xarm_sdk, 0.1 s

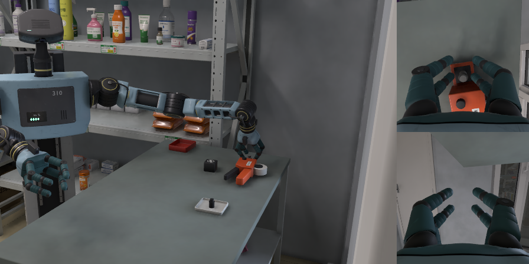R 680 -45 994, 83 45 -34, -48 88 0, 33, tips 18 -25 131, 19 25 131, -19 25 131, -19 -25 131. L 358 745 860, -24 31 -92, 79 62 0, 32, tips 19 24 131, 19 -24 131, -19 -24 131, -19 24 131. Base. Camera 1724 -146 1436, -86 41 -29, 42 91 2
right.set_servo_cartesian([679.8, -44.9, 993.9, 179.4, 70.3, -152.1])
right.set_gripper_position(254)
right.move_thumb(18.5, -24.7, 130.8)
right.move_index(18.6, 24.9, 131.3)
right.move_middle(-18.6, 24.9, 131.2)
right.move_ring(-18.6, -25.0, 131.2)
left.set_servo_cartesian([358.5, 744.7, 860.4, 180.0, -22.9, 128.2])
left.set_gripper_position(246)
left.move_thumb(18.6, 24.2, 131.1)
left.move_index(18.6, -24.4, 131.3)
left.move_middle(-18.6, -24.3, 131.3)
left.move_ring(-18.6, 23.8, 130.7)
base.move(0.0, 0.0, 0.0)

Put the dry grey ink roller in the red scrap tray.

right.set_servo_cartesian([679.7, -44.9, 994.0, 179.3, 70.4, -152.2])
right.set_gripper_position(255)
right.move_thumb(18.5, -25.2, 130.9)
right.move_index(18.6, 25.1, 131.3)
right.move_middle(-18.6, 25.2, 131.2)
right.move_ring(-18.6, -25.2, 131.3)
left.set_servo_cartesian([358.5, 744.8, 860.3, 180.0, -22.9, 128.2])
left.set_gripper_position(135)
left.move_thumb(18.6, 14.2, 131.1)
left.move_index(18.6, -19.4, 131.3)
left.move_middle(-18.6, -19.3, 131.3)
left.move_ring(-18.6, 13.8, 130.7)
